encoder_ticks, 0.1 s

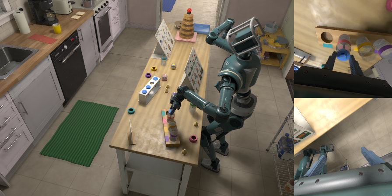R joints 103 -11 80 111 73 97 77, 304 -485 254, 0 0 -100, 0 -100 0, 110. L joints 92 108 -91 125 -103 79 48, 321 492 147, 26 15 -96, -50 87 0, 40. Torso joints 371. Base. Camera -170 1525 1297, 42 -61 -67, -83 -56 0
3219,1926,2953,3311,2884,3153,2929,110,3090,3274,1009,3466,877,2943,2593,40,371,0,0,2048

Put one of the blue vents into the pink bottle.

3219,1926,2953,3311,2884,3153,2929,110,3089,3273,1009,3467,877,2943,2593,55,371,0,0,2048
